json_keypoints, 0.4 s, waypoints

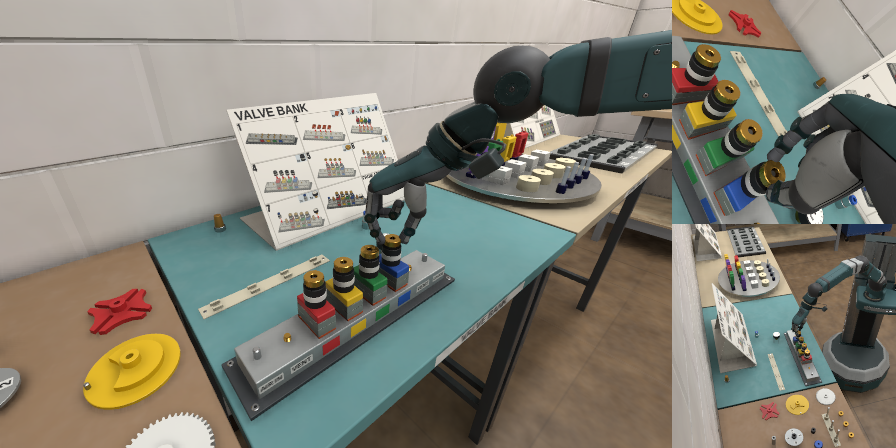R 634 -436 120, 0 0 -100, 79 -62 0, 6, tips 7 32 124, 23 62 125, 6 45 70. Base. Camera 797 -56 360, -18 -86 -47, -98 21 -2
{"arm": {"points": [634.1, -435.4, 240.0, 623.7, -427.8, 120.0, 644.2, -443.9, 120.0], "thumb": [7.2, 32.0, 124.1], "index": [23.4, 61.6, 125.1], "middle": [6.2, 44.7, 70.3]}, "base": [0.0, 0.0, 0.000]}

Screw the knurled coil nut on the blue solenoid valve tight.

{"arm": {"points": [633.9, -435.5, 240.0, 626.0, -429.7, 120.0, 641.7, -442.0, 120.0], "thumb": [17.5, 34.9, 122.5], "index": [15.7, 59.6, 123.9]}, "base": [-0.2, 0.0, 0.000]}
